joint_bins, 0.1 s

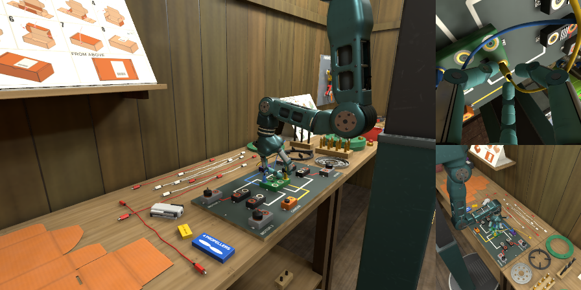R joints 5 -17 118 6 -94 136, 237 -56 63, -38 -34 -86, -66 -55 51, 25, tips 0 -24 154, 17 10 152, -17 10 152. Torso joints 766. Base. Camera -174 689 396, 69 -68 -27, -71 -70 -3

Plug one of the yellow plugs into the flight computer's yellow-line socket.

128 128 128 128 128 128 38 128 129 127 128 128 128 128 128 128 128 128 128 128
